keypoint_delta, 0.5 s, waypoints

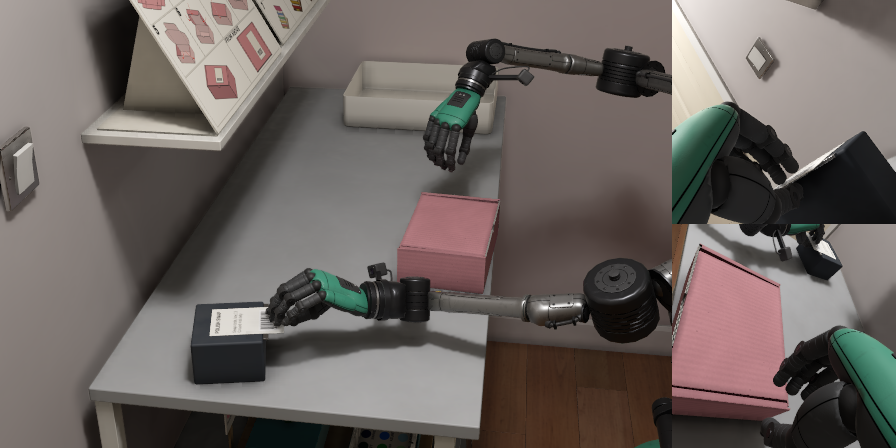R 220 764 1759, -6 100 -5, -60 -8 -79, 30, tips 15 25 124, 21 70 125, 4 70 125, -12 70 121, -27 72 110. L -105 827 1307, -85 47 -23, 46 88 12, 7, tips 15 -35 124, 21 -58 125, 4 -55 125, -12 -55 122, -28 -57 109. Base. Camera 1706, -1 45 89, 100 2 0

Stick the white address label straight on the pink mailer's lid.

R496500506504499509506501496t500501500i500500500m500500500r500499500l500500500 L500498499497495499503507501t501489497i500508498m500505499r500507500l500507500 B500500500
